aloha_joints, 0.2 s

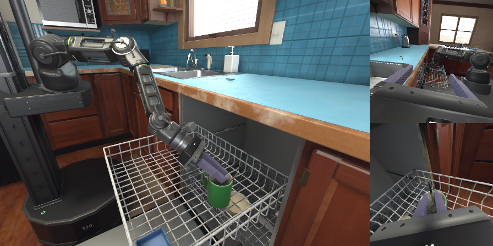R joints 27 76 -60 75 -18 -34 59, 459 -802 678, 51 -66 -55, -79 -61 1, 21. L joints 91 70 103 127 -13 54 103, 384 78 1077, 3 -98 -17, -99 -1 -14, 110. Torso joints 503. Camera 142 -1099 1031, 48 79 -38, 85 -52 -1
[1.583, 1.226, 1.802, 2.223, -0.219, 0.948, 1.789, 1.00, 0.478, 1.332, -1.056, 1.308, -0.311, -0.597, 1.035, 0.19, 0.503]

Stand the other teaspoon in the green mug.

[1.583, 1.226, 1.802, 2.223, -0.219, 0.948, 1.789, 1.00, 0.431, 1.300, -1.071, 1.376, -0.314, -0.577, 1.020, 0.32, 0.503]
